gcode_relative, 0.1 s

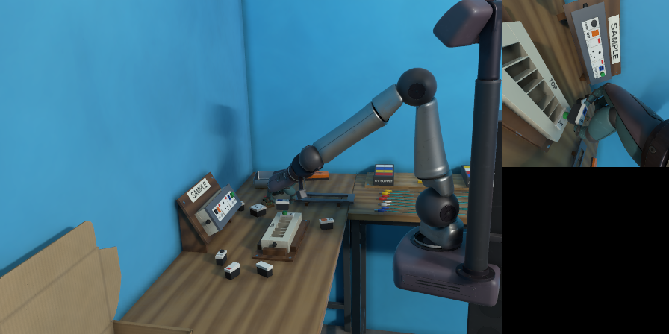R 541 14 909, 19 -58 -79, 95 30 0, 26, tips 16 19 124, 16 74 125, 6 45 63, -10 42 56, -22 42 51. Base. Camera -152 1365 1465, 49 -83 -28, -87 -49 -7

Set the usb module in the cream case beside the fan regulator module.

G91 G1 X-0.8 Y0.4 Z-5.5 A-0.3 B0.1 C-0.1 S10.3
